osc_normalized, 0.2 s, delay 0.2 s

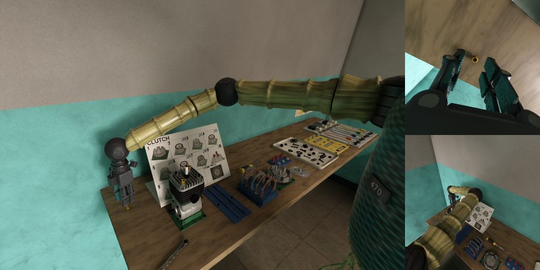R 894 -176 61, 1 0 -100, -91 42 -1, 38. Base. Camera 453 347 642, 21 -89 -41, -97 -24 4

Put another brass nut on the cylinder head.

[-0.016, 0.005, -0.065, 0.001, 0.000, 0.306, 0.56, 0.000, 0.000, 0.000]
